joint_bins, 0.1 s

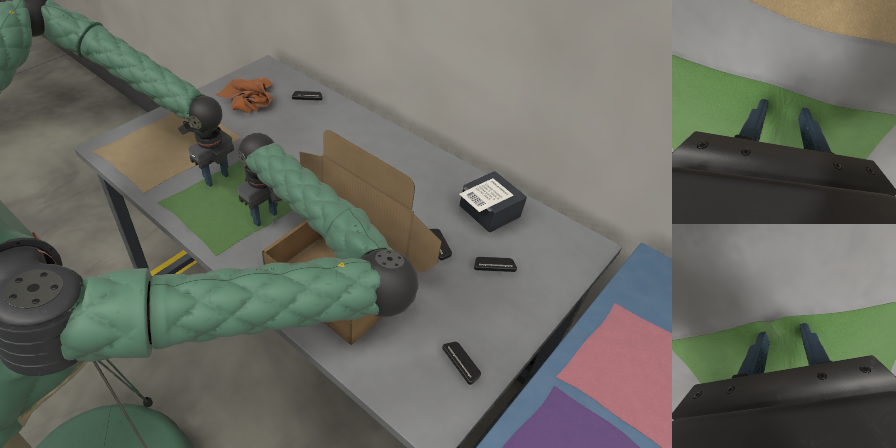R joints 81 35 -93 115 79 -86 -9, 656 -42 14, 0 0 -100, -100 1 0, 44. L joints 101 45 -118 118 87 -68 -18, 665 169 13, 0 0 -100, 100 0 0, 44. Torso joints 620. Base. Camera 25 -889 1052, 51 48 -72, 69 -72 1

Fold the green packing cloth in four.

128 128 128 128 128 128 128 102 128 128 128 128 128 128 128 102 128 128 128 128
